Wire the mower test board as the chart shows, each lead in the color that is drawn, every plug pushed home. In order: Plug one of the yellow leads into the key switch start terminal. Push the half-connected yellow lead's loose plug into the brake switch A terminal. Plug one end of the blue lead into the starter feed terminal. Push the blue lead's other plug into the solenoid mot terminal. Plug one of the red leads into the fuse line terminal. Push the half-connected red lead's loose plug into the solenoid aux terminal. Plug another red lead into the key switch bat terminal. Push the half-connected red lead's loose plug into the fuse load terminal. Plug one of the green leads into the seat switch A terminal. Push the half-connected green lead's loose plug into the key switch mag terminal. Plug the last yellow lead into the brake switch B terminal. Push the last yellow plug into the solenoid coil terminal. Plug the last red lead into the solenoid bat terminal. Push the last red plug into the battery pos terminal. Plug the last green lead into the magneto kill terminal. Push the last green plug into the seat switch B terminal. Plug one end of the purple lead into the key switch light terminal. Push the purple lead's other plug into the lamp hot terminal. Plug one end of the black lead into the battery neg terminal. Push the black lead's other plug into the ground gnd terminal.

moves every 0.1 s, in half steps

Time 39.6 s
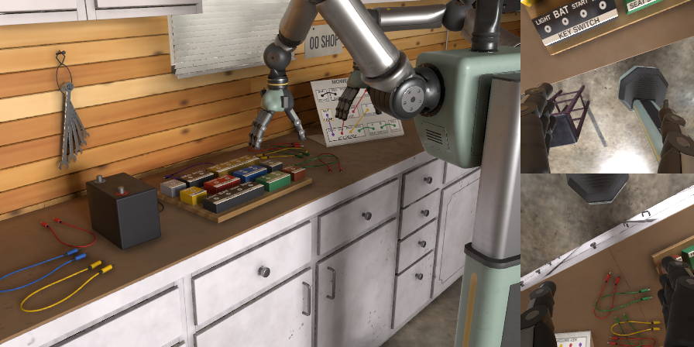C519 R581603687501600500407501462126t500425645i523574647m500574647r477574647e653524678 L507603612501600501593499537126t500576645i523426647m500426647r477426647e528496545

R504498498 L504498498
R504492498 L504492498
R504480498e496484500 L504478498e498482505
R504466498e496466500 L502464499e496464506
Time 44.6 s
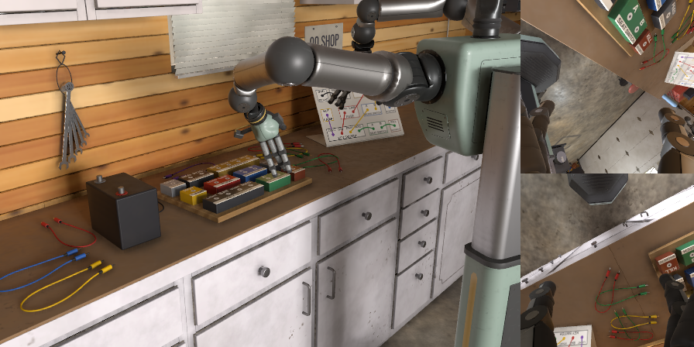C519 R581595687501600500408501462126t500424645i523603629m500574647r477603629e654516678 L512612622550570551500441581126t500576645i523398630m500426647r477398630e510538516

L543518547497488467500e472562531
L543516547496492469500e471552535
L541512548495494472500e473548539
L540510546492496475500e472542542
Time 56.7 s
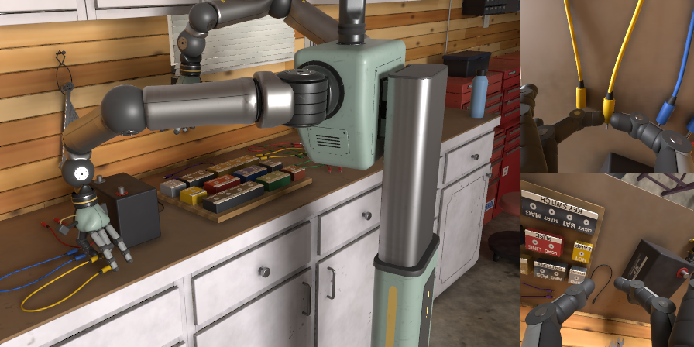C519 R443593615487599501465496406024t500476644i523602630m500518646r477602630e514509657 L390659547510599496417511555005t500512628i523413641m500490630r477413641e431555502

R513484499506450541500t500502499i500500499m500496499r500500499 L542434502520468490500i500507504r500507504
R509484496510448541500t500507498i500498502m500487496r500498502 L556434505526452483500
R506488493516448539500t500500501i500502498m500501500r500502498 L566438508531442476500
R503488492522448538500t500500501 L569440511531436470500
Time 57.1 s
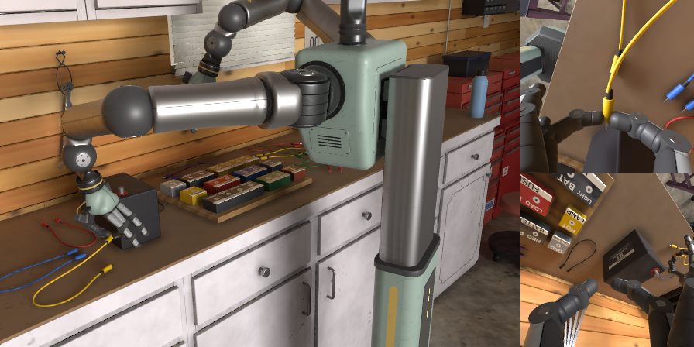C519 R444590614458591497505499400014t500480644i523599632m500512644r477599632e525507669 L401645549519596519405513527005t500512628i523420644m500490630r477419644e436553483

R504488494526450537500 L568442513529434465500t500492495i500502501m500515491r500502501
R504490494527450534500m500504501 L565444521525432462500
R504494494530450531500i500504497r500504497 L560446525519434458500
R501494493535452529500 L556446531513434453500
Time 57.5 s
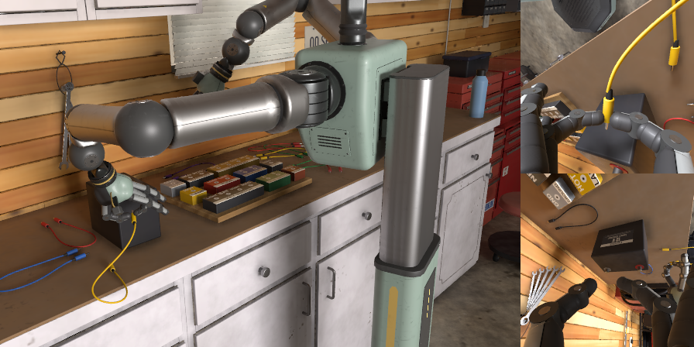C519 R444588612438578495539525411024t500478645i523601631m500519646r477601631e530507674 L415633553527584547409539483005t500512628i523421645m500490630r477421645e447556465

R498494490539454527500i500502498r500502498 L549448534507434449500
R497494486543454526500 L541450537503438449500
R496496484545456525500 L534454542498438447500
R494498485546458522500 L526456548493440447500e506496498
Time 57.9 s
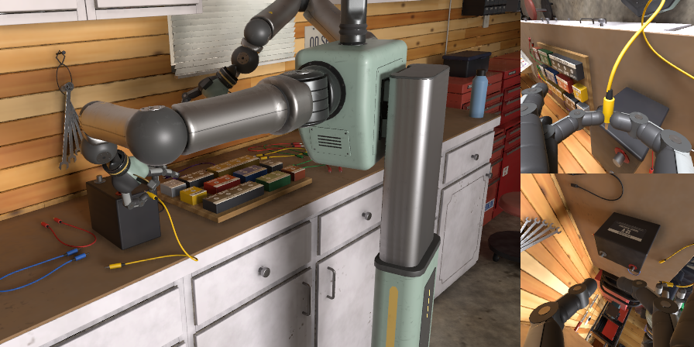C519 R442587609426566494557558442024t500478645i523603629m500520646r477603629e530506673 L424622561529572563447567448005t500512628i523421645m500490630r477421645e452557458

R494500485547458520500 L517458552491442445500e494496507
R492500481549460519500 L506462558487442447500e483498516
R490502480552460517500 L501466560484442446500
R489502479554462515500 L494470554487448451500
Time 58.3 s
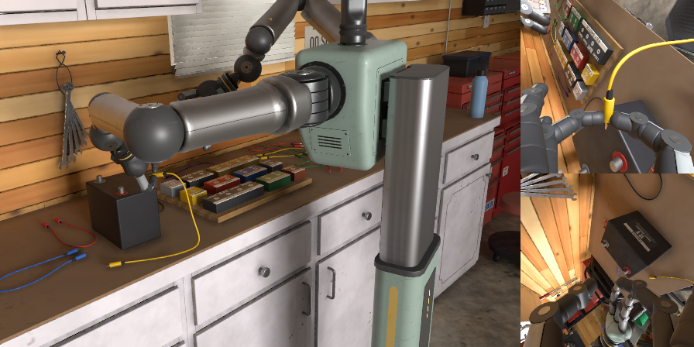C519 R440587605419558493559580487024t500478645i523603629m500520646r477603629e527505669 L425614574528567569504571430005t500512628i523421645m500490630r477421645e450556461

R488504477554462515500 L489478548488456460500
R488508475554462515500e475490465 L490484539492468471500
R487508473555464514500e473490459 L493490526494480481500
R486510471554466515500e470496454 L498494512496490491500
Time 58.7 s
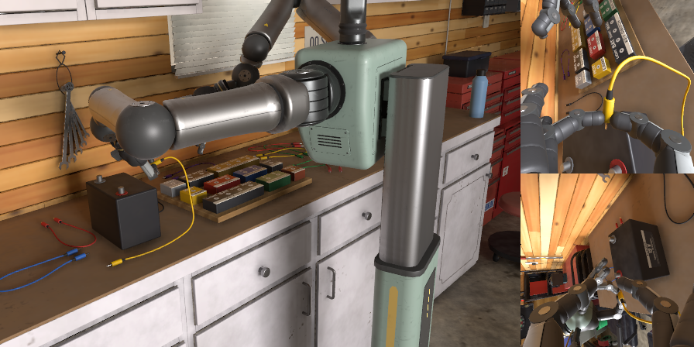C519 R436589600415552492546581537024t500478645i523603629m500520646r477603629e522503661 L423610582527565571538561430005t500512628i523421645m500490630r477421645e446556466

R483518468551470514500 L503498501499496498500
R485520467541476511500 L504498500
R488524470531482507500
R493520477519490505500
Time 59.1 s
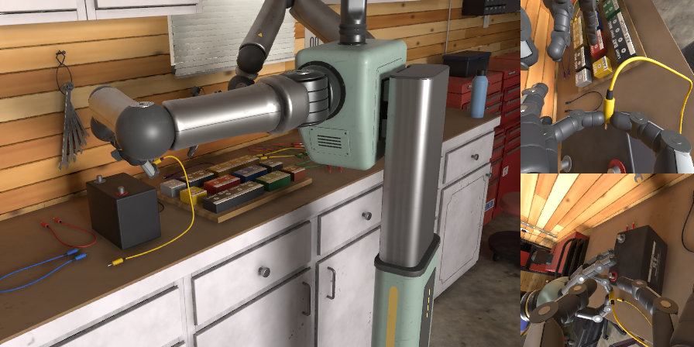C519 R432593593413548491530567568024t500478645i523603629m500520646r477603629e515503651 L423610582526565571540560431005t500512628i523421645m500490630r477421645e446557466

R498516484508494503500
R501508491503498501500
R504502498
hold
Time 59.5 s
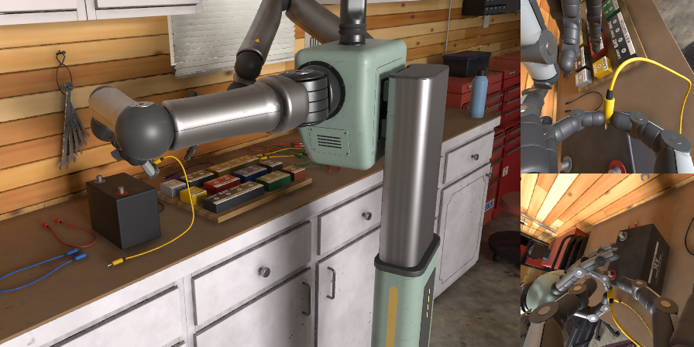C519 R431596591412548491528564572024t500478645i523603629m500520646r477603629e512504648 L423610583526565571540560431005t500512628i523421645m500490630r477421645e446557466

hold
hold
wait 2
R505496502
hold
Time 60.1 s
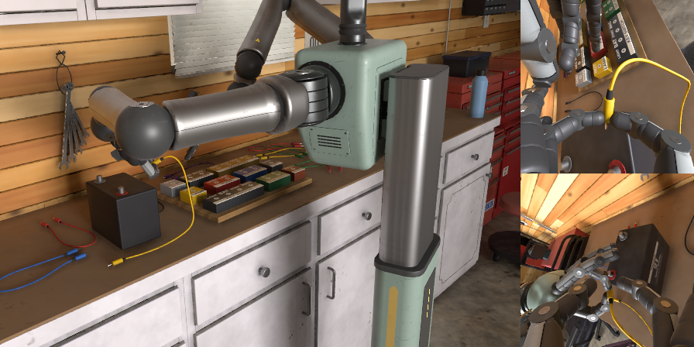C519 R431596591412548491528564572024t500478645i523603629m500520646r477603629e512504648 L423610582526565571540560431005t500512628i523421645m500490630r477421645e446557466

hold
hold
R503504497
R501512491
R500522485499498503500
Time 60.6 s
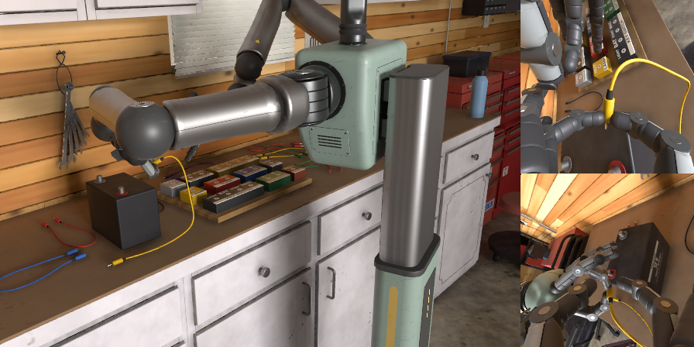C519 R431597590413548491528564572024t500478645i523603629m500520646r477603629e511505647 L423610583526565571539560431005t500512628i523421645m500490630r477421645e446557466

R498530479
R497534477499498503500
R498534475
R502526478
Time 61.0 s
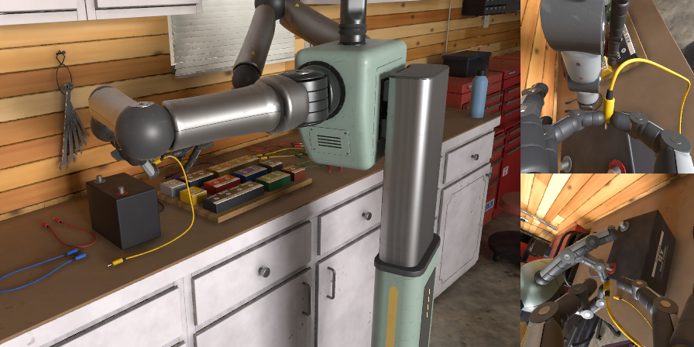C519 R430604585412546490526565571024t500478645i523603629m500520646r477603629e506511643 L423610582526565571540560431005t500512628i523421645m500490630r477421645e446557466

R503520481498500501500t500502500m500499500
R504512490t500502499m500497499 Lt500492496i500501500m500516490r500501500
R504506494t500508498i500496503m500489497r500496503
Rt500502500i500499500m500499500r500499500
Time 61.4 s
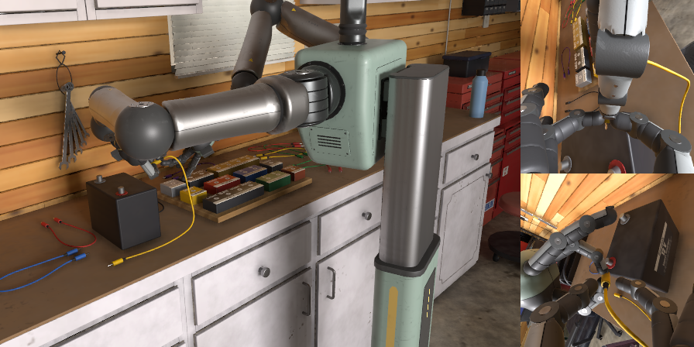C519 R430608582412546489526566571021t500479645i523603629m500518646r477603629e503515641 L423610582526565571540560431005t500512629i523422645m500490630r477422645e446557466

Rt500505499i500499501m500494499r500499501
Rt500499501i500503498m500503502r500503498
Rt500502501m500498501
Rt500503501m500498501
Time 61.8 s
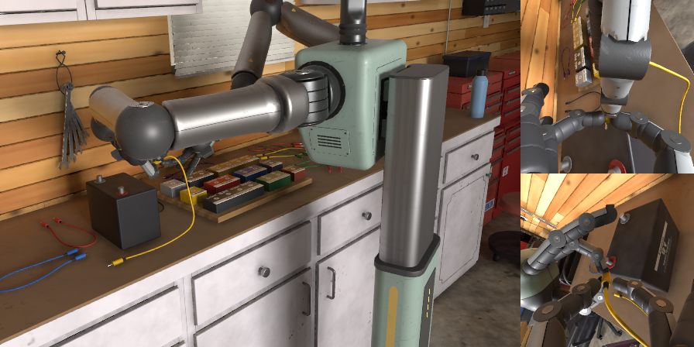C519 R430608582412546489526566571014t500483644i523603629m500514646r477603629e503515641 L423610582526565571539560431005t500512629i523422645m500490631r477422645e446557466

Rm500496500
Rt500505500m500496500
Rt500499500m500496500
Rt500509496i500498501m500488494r500498501
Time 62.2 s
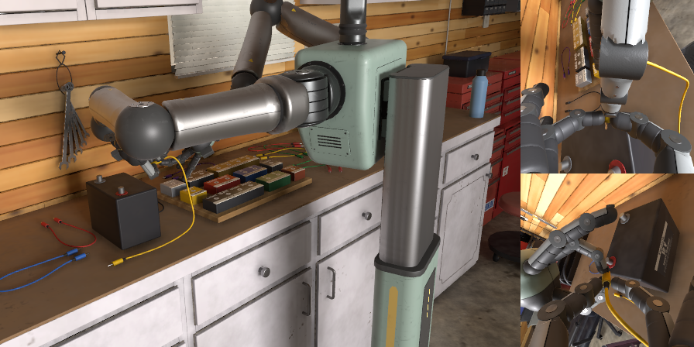C519 R430608582412546489526566571009t500485645i523603629m500512647r477603629e503515641 L423610582526565571540560431005t500512629i523422645m500490631r477422645e446557466

Rt500517491i500495504m500475486r500495504
Rt500525487i500494505m500466478r500494505
Ri500494505m500468479r500494505 L502498499
Ri500494505r500494505
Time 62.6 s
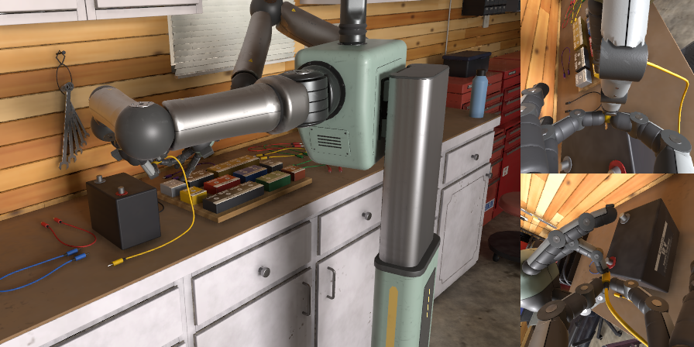C519 R430608582412546489526566571005t500487644i523598633m500510645r477598633e503515641 L423610583526565571539560431005t500512629i523422645m500490631r477422645e446557466

Ri500494505m500467479r500494505
Ri500493505r500493505
Lt500494497m500512492
L503498501t500498499m500504498
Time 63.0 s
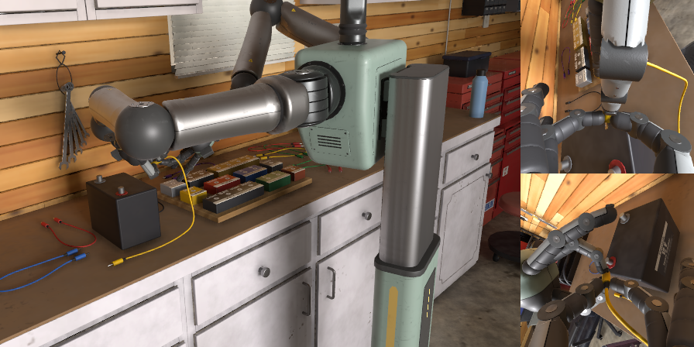C519 R430608582412546489526566571005t500487644i523590639m500510646r477590639e503515641 L423610582526565571540560431005t500512629i523422645m500490631r477422645e446557466

Ri500496502r500496502 Lt500501500m500500501
Ri500496502r500496502 Lm500499500
Rt500517492i500495503m500474486r500495503 Lt500501500
Rt500511495i500494503m500482491r500494503 Lt500501500m500499499
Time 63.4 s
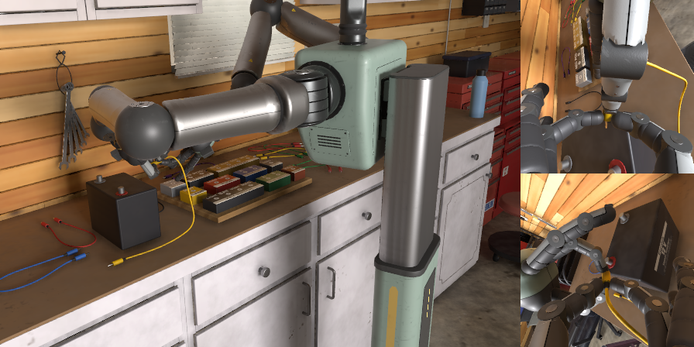C519 R430608582412546489526566571005t500487644i523584642m500510646r477584642e503515641 L423610582526565571540560431008t500514629i523422645m500488631r477422645e446557466

Rt500510496m500485493 Lt500503500m500497500
Ri500497501r500497501 Lt500508500i500492496m500493500r500492496
Rt500510496i500498501r500498501 Li500486492r500486492
Ri500497501r500498501 Lt500504500i500486492r500486492
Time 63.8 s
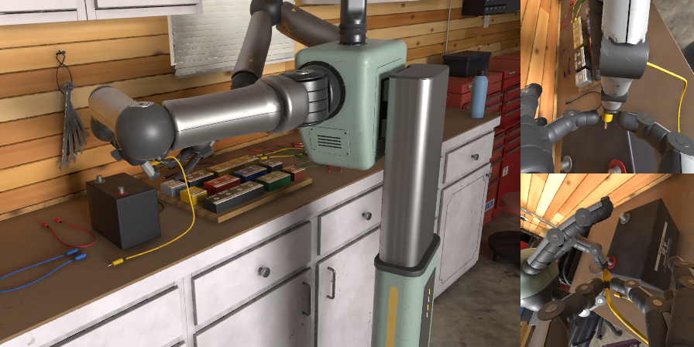C519 R430608582412546489526566571006t500487644i523580644m500511646r477580644e503515641 L423610582526565571540560431020t500520629i523413640m500482631r477413640e446557466

Li500487491m500499500r500487491
Li500489492r500489492
Li500491494r500491494
Li500493495
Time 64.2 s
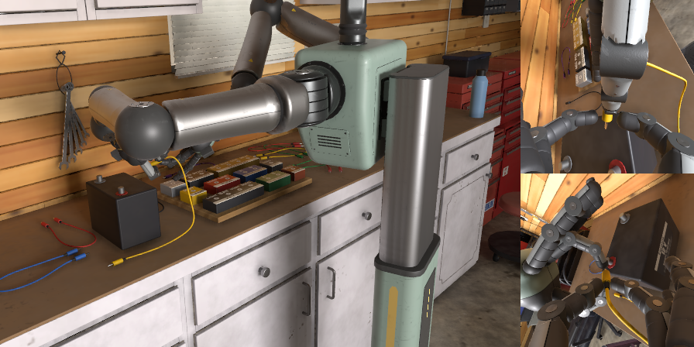C519 R430608582412546489526566571006t500487644i523577645m500511646r477579645e503515641 L423610582526565571540560431021t500520629i523399630m500482631r477399631e446557466

Lr500496497
L503494497
L500488489
L496478480
L493470473499496503500
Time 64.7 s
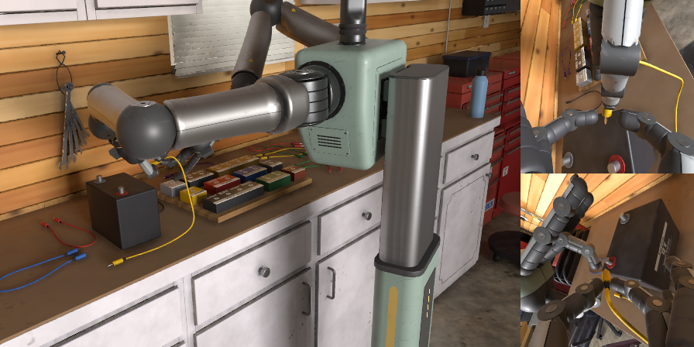C519 R430608582412546489526566571006t500487644i523577645m500511646r477579645e503515641 L422608580526565571540560431021t500520629i523397629m500482631r477397629e447556465

L489464463496488506500
L486464456492478512500
L482480451485462517500
L478502451480448521500
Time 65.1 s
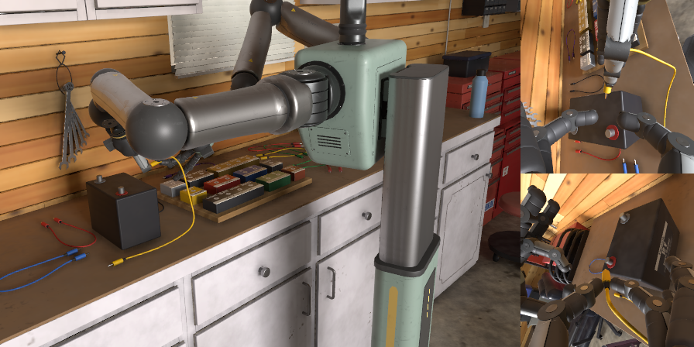C519 R430608582412546489525566571006t500487644i523577645m500511646r477579645e503515641 L417602571508571570547559435021t500520629i523397629m500482631r477397629e454554456

L473534449473442519500
L469562446469440515500
L466586449467446505500
R501500502 L467604451465454493500
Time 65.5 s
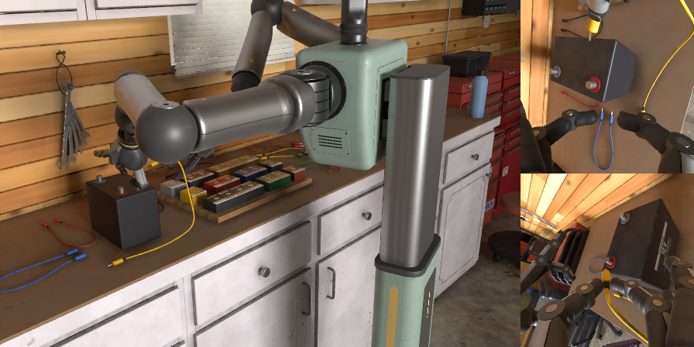C519 R430608582412546489526566571006t500487644i523577645m500511646r477579645e503515641 L410615558474583549567552447021t500520629i523397629m500482631r477397629e456555455

L468616455462464481500
L471622460462470475500e435514578
L476612469463474474500
L483592474469480476500
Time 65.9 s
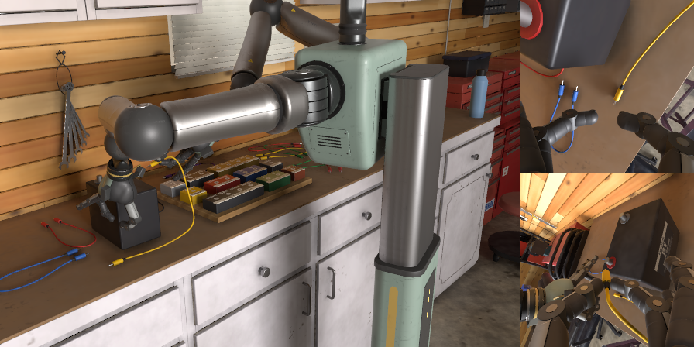C519 R429608582412546489526566571006t500487644i523577645m500511646r477579645e503515641 L402641549481596518586525455021t500520629i523398629m500482631r477397629e444558469

L491568482475488482500
L496542491485492489500
L500518496
hold
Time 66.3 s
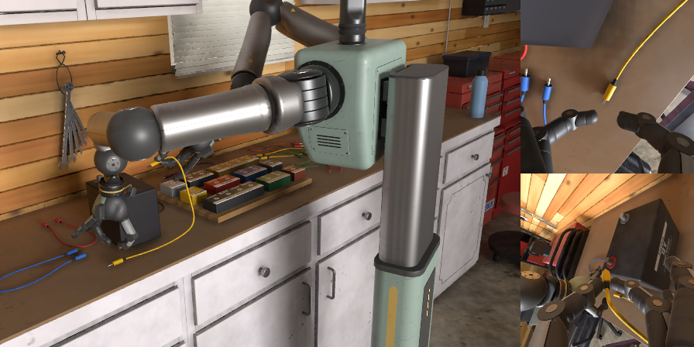C519 R430608582412546489526566571006t500487644i523577645m500511646r477579645e503515641 L401652546490599505590511459021t500520629i523398629m500482631r477397629e439561478

L503498501498500501500
L503498501
hold
hold
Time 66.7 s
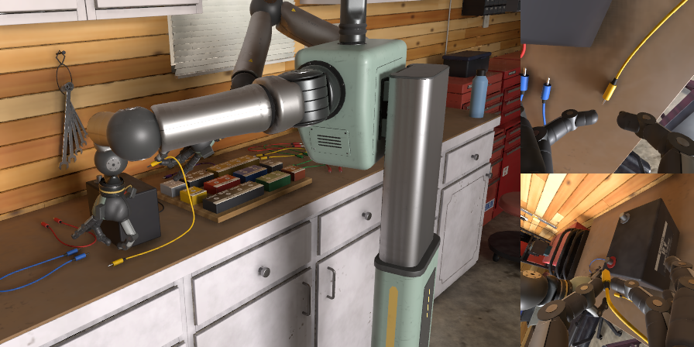C519 R430608582412546489526566571006t500487644i523577645m500511646r477579645e503515641 L401652546490599504590511459021t500520629i523398629m500482631r477397629e438561479

hold
L503504501
L501514502
L500526504
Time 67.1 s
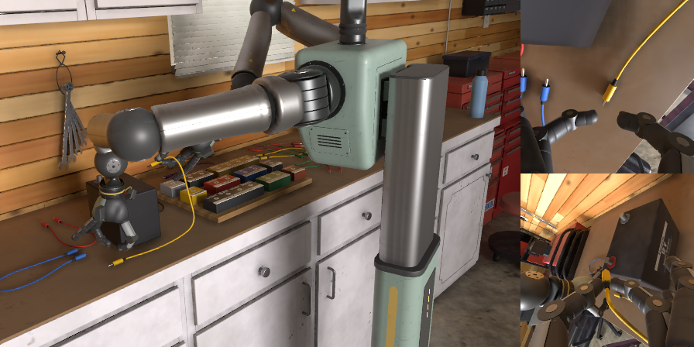C519 R430608582412546489526566571006t500487644i523577645m500511646r477579645e503515641 L400654546490599504590511459021t500520629i523398629m500482631r477397629e438562479

L498536505
L499540503500502500500
L500538504
L501532502
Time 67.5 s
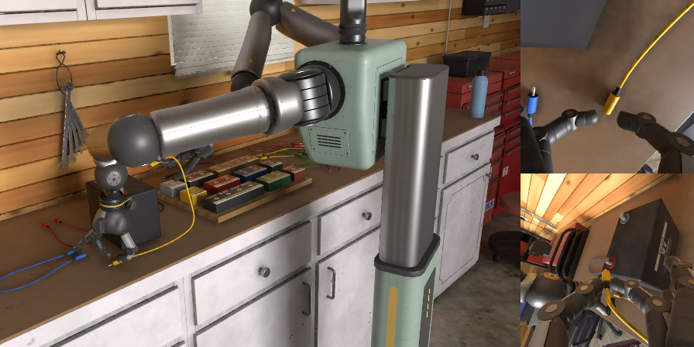C519 R430608582412546489526566571006t500487644i523577645m500511646r477579645e503515641 L400661546490599504590510458021t500520629i523398629m500482631r477397629e438566482

L501520502501500502500t500498500m500502500
L503512501t500498499m500503498
L503506501t500496498i500502502m500506497r500502502
Lt500501500i500500499m500501499r500501500
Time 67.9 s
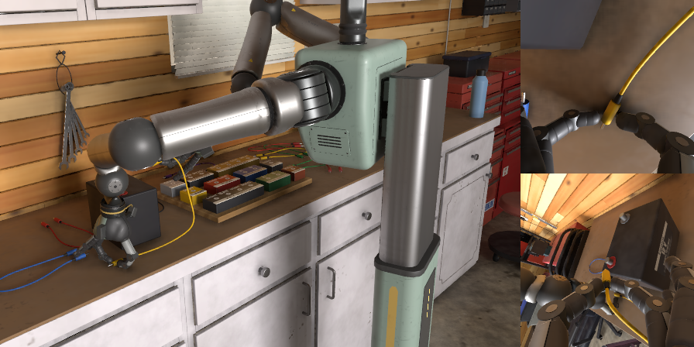C519 R430608582412546489526566571006t500487644i523577645m500511646r477579645e503515641 L399666547490599505590511458017t500519628i523398629m500484630r477397629e438567482

Lt500499500i500501501m500503499r500501501
Lt500497499i500503503m500506498r500503503
Lt500495498i500505504m500509496r500505504
Lt500492497i500507506m500512494r500507506
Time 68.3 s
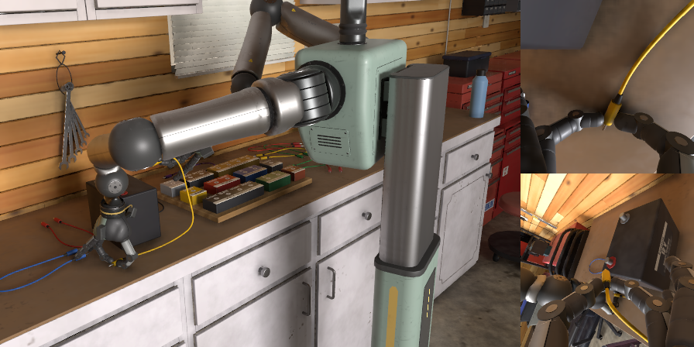C519 R430608582412546489526566571006t500487644i523577645m500511646r477579645e503515641 L399666547490599505590511458009t500516627i523402633m500490628r477402633e438567482

Li500506505r500506505
Lt500492498i500507505m500510496r500507505
Lm500511495
Lt500492497m500512494
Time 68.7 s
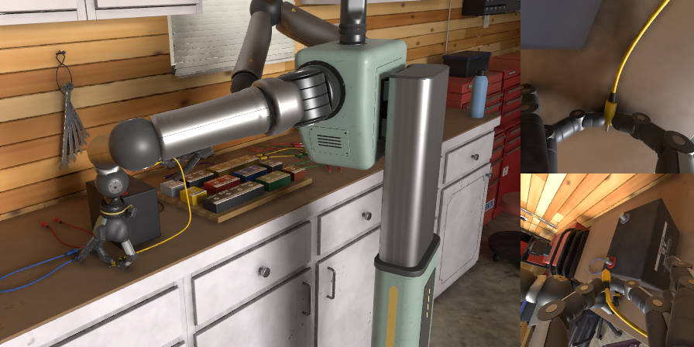C519 R430608582412546489526566571006t500487644i523577645m500511646r477579645e503515641 L399666547490599505590511458006t500514627i523411640m500490629r477410639e438567482

Rt500509496m500483492r500499500 Lt500492497m500513493r500503502
Lr500503502
hold
hold
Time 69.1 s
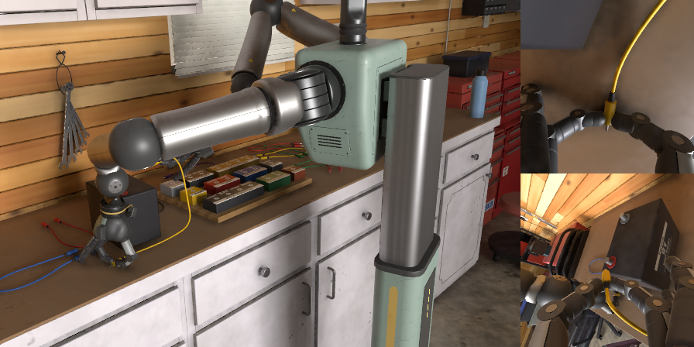C519 R430608582412546489526566571006t500486644i523577645m500510646r477577645e503515641 L399666547490599505590511458005t500513627i523413641m500490629r477413641e438567482

hold
R509500507494504496500 L503492501
R515500515485508491500e508498520 L503482501
R525502529475516482500 L503464503502500499500e500478494
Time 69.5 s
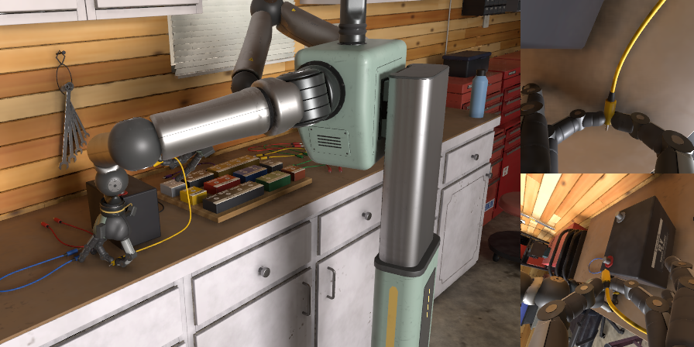C519 R431608583413548490530568566006t500486644i523577645m500510646r477577645e504515643 L399664547490599505590511458005t500513628i523414642m500490630r477413641e438567482

R536504541468524474500 L506446504507502501500e504472483
R547504552460530466500 L511424511518504501500e519478458
R554506558454536461500t500511496m500482491 L513408516530508501500e532478440
R557508565457542457500 L517396526546512503500e550474417
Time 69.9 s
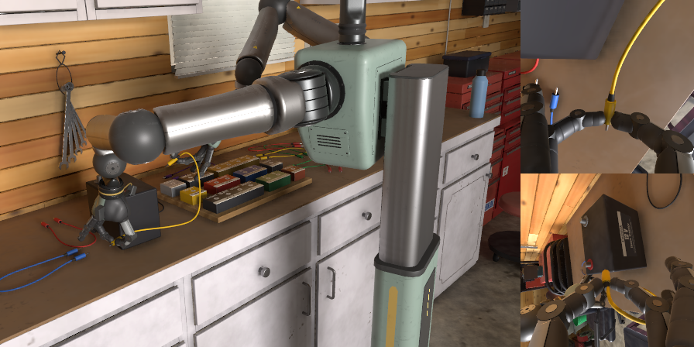C519 R440610594425566491559573535006t500486644i523577645m500510646r477578645e511514658 L400649549489598519588518457005t500513628i523414642m500490630r477413641e442561472

R560510568462544455500t500513495m500478489 L523392534558514504500
R565512575468544453500t500516493m500475486 L526388541562514505500
R566512581473544450500t500518491m500472483e551498557 L529388549562516505500
R569514589478544446500t500520490m500469481e549496547 L530388559558516504500
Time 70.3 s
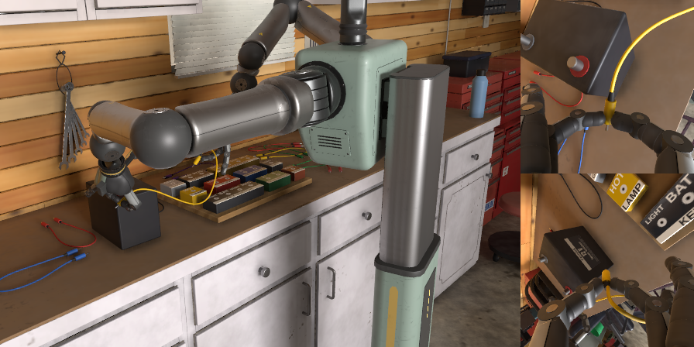C519 R454613610450586493586550493005t500487644i523577645m500510646r477578645e522514673 L406625559490580560583540460005t500513628i523414642m500490630r477413641e456557455

R571516590487540447500t500522488m500466478e539500536 L533394564550516506500
R575520595494534444500e531502528 L536402572543516506500
R571520590498524447500t500522489e520504518 L541414578536516505500
R561526576501516454500e506508510 L544432588529516501500
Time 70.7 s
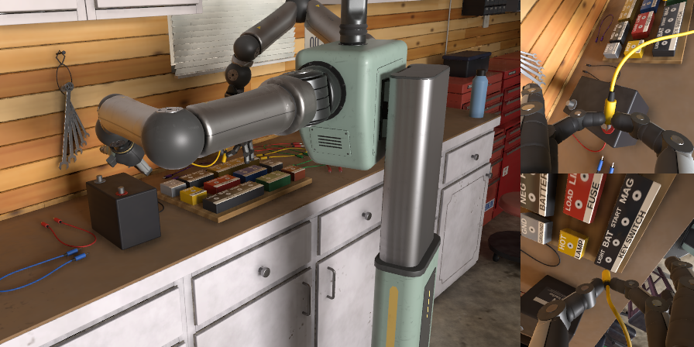C519 R470618630486599496594512467005t500487644i523577645m500510645r477578645e530515680 L413603575496556582576555466005t500513628i523414642m500491630r477413641e459556451

R551536561503510464500e491514504 L548450597522518500500
R532550541504506477500 L549482603514524497500
R519558525503502486500t500516493i500499500m500473485r500499500 L549510603509528494500
R509556511t500510496i500498501m500481491r500497501 L542534587503526490500m500514491
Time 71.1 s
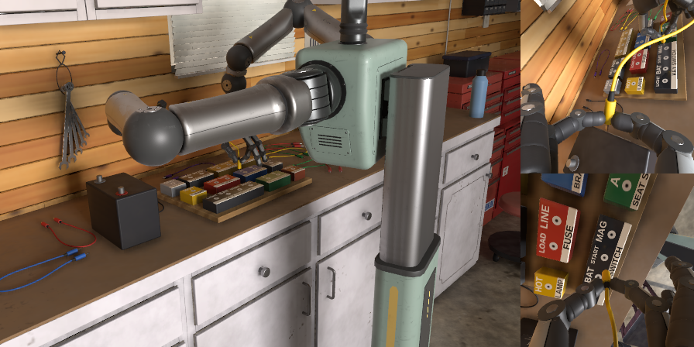C519 R478626639504600497592495462005t500487644i523577645m500510645r477578645e528520681 L423598594510547588572557461005t500513628i523414642m500490630r477413641e448559463

R505550502t500509497i500499500m500484493r500499501 L536542572500524489500
R504536498m500484492 L527536550499520492500
R504520498i500501500r500501500 L518526527498512496500
R504508500 L511512511499506498500
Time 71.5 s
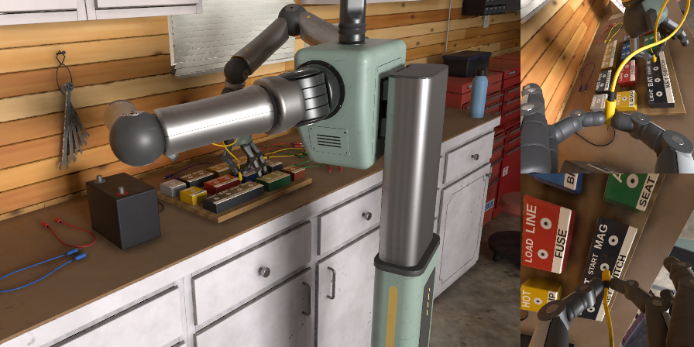C519 R478636639505600498593494463006t500486645i523576646m500510646r477577646e525525681 L429606608528546584568552449005t500513628i523414642m500491630r477413641e440563476

R504502500500500500500 L507504501
hold
hold
hold
L503498501
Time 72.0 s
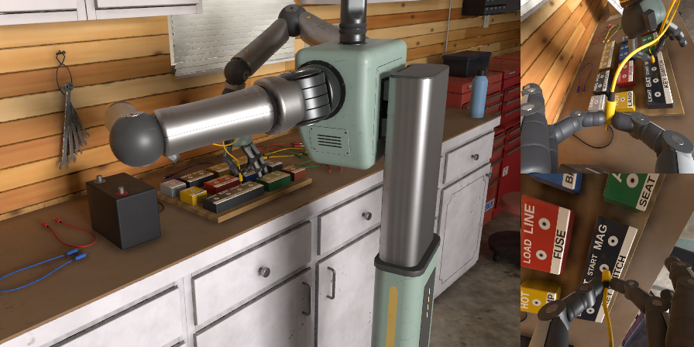C519 R479637640506600498593494463006t500486645i523577646m500510646r477577646e525525681 L430607608529546584568552448005t500513628i523414642m500491630r477413641e440563476

R502500499
R501500497501500502500
R501504497502500504500
R501506497502500506500
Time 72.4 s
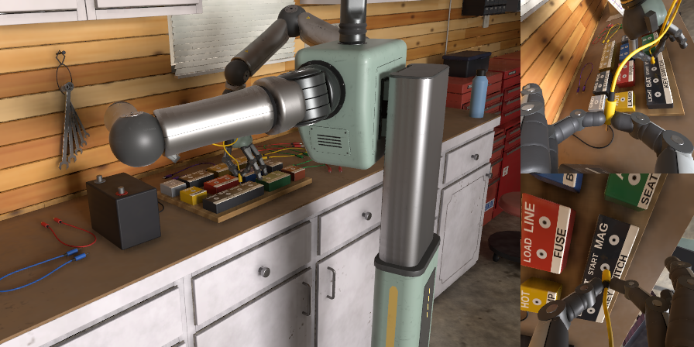C519 R478637639504600498593495462006t500486645i523577646m500510646r477577646e524526681 L430607608529546584568552448005t500513628i523414642m500491630r477413641e440563476

R501508497500500506500
R501508497500500506500
R501508497502500506500
R502508499
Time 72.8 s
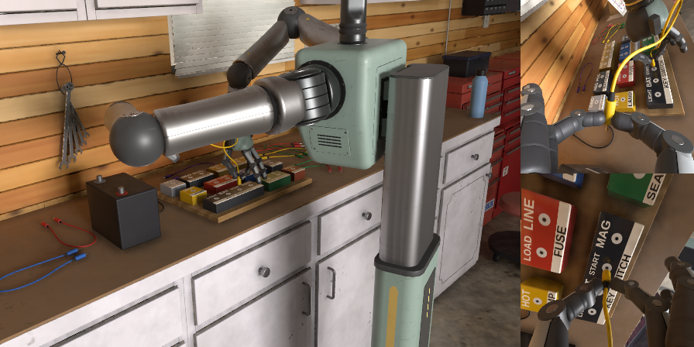C519 R478640638500600500593500463006t500486645i523577646m500510646r477577646e524527682 L430607608529546584568552448005t500513628i523414642m500491630r477413641e440563476

R504508498
R503510501
R503510501
R504510500
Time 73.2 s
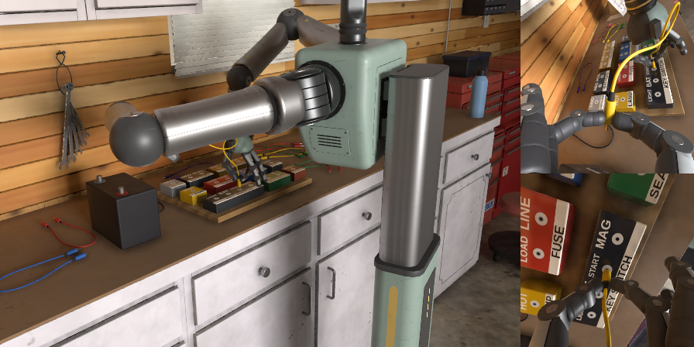C519 R478642638500600500593500463006t500486645i523577646m500510645r477577646e523528682 L430607608529546584568552448005t500513628i523414642m500491630r477413641e440563476

R504510500t500512495i500501499m500483492r500501499
R503512501t500515493m500480490
R503512501t500517492m500476487
R504514500t500519491m500473485e494506496
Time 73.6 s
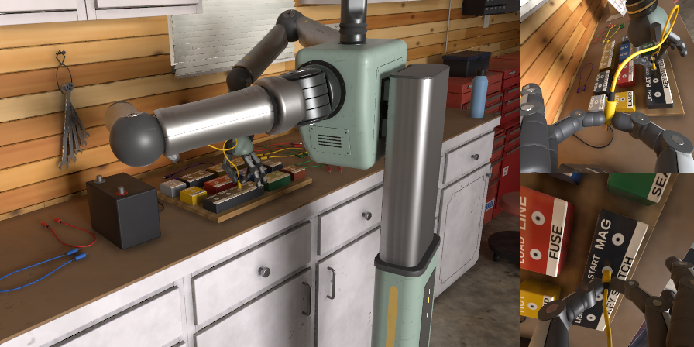C519 R478643638500600500593500463005t500487644i523578645m500510645r477577645e523529682 L430607608529546584568552448005t500513628i523414642m500491630r477413641e440563476

R505516502t500520490m500470482e494506496 Le496494506
R503516503t500522488m500467479
R503512501
Rm500467480
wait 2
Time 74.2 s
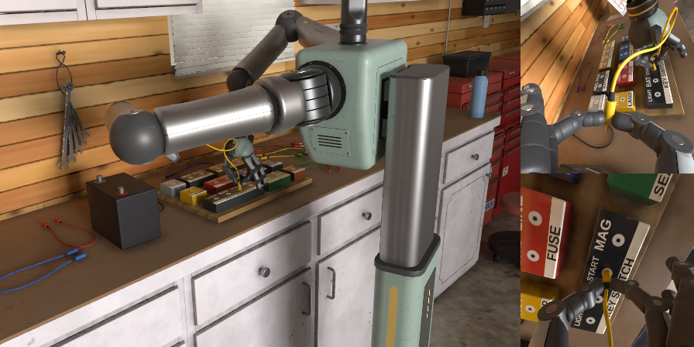C519 R478645638500600500593500463004t500488644i523578645m500510645r477578645e522529681 L430607608529546584568552448005t500513628i523414642m500491630r477413641e440562476

R504504500t500511495m500482492
R504500500t500500501m500499500
R503498501t500499500m500501500
R503496501
R506492504t500500499
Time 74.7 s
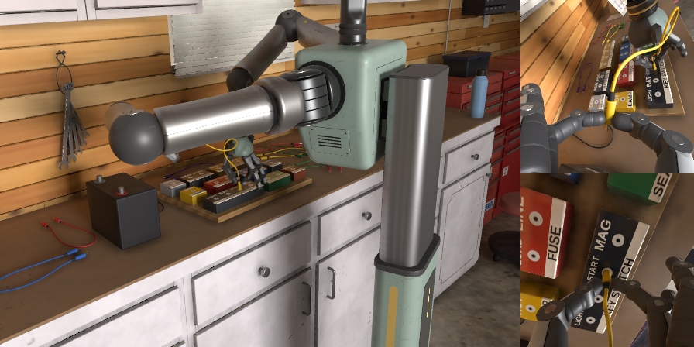C519 R478644638500600500593500463009t500485645i523578645m500512646r477578645e522529681 L430607608529546584568552448005t500513628i523414642m500491630r477413641e440562476

R507490508t500499499m500500499
R508480514t500496500i500502499m500504500r500502499
R511470521t500493500i500512494m500508500r500512494
R510456530498498501500t500495501i500517491m500507501r500517491
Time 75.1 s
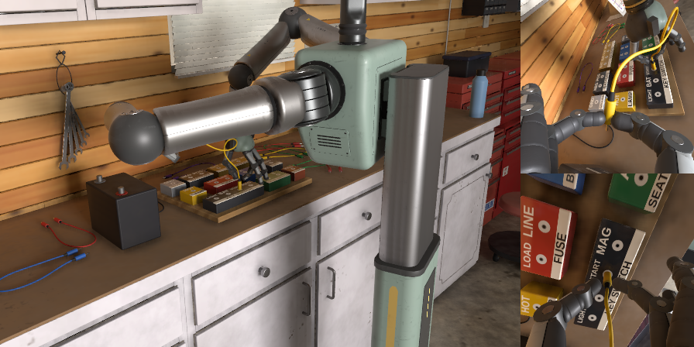C519 R479640641500600500593500463015t500482644i523581643m500515645r477581644e526527683 L430607608529546584568552448005t500513628i523413642m500491630r477413641e440562476

R504444535499494503500i500514492r500514492
R487434536501486508500t500498501i500513491m500502501r500513491
R464428534501476513500i500509493r500509493e533458502
R439428525501464519500t500499500i500507494r500507494e521462494
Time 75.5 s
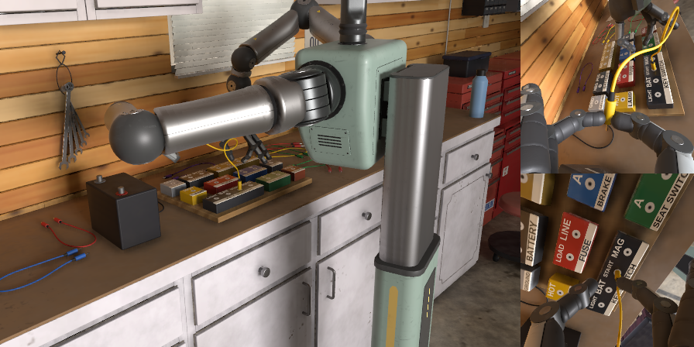C519 R475627649494600499596505473023t500479645i523599633m500520646r477599633e535519686 L430607608529546584568552448005t500513628i523413642m500491630r477413641e440562476

R417424514502452525500e513468488
R410424502505444528500r500502498
R411424489508442531500i500503497r500504497
R414424475513440536500
